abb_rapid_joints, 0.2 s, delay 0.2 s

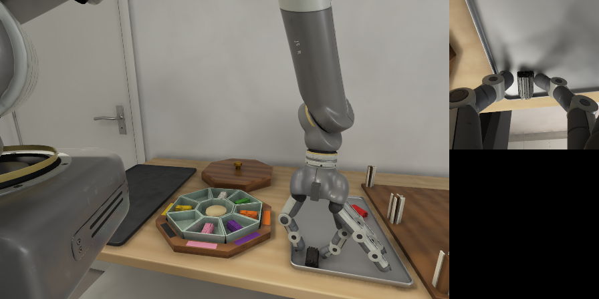R joints 60 45 2 110 -19 36 58, 296 -412 849, -11 5 -99, -46 -89 0, 29, tips 0 -27 176, 30 124 157, 0 25 178, -30 125 157. Torso joints 833. Base. Camera -155 -222 1193, 96 -1 -27, -2 -100 -2
MoveAbsJ [60.0,45.1,2.1,110.0,-18.9,36.1,58.3], vmax, fine, tool0;
g_MoveTo 28.6;
Set_thumb [0.0,-27.2,175.7];
Set_index [30.3,124.4,157.2];
Set_middle [0.0,24.6,177.8];
Set_ring [-30.3,124.8,156.7];
Set_torso [832.8];
Set_base [0.0,0.0,0.0];

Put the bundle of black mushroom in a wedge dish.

MoveAbsJ [60.1,45.5,2.0,109.9,-18.9,35.8,58.2], vmax, fine, tool0;
g_MoveTo 6.4;
Set_thumb [0.0,-23.9,175.7];
Set_index [30.3,124.1,158.0];
Set_middle [0.0,20.0,178.0];
Set_ring [-30.3,124.9,156.5];
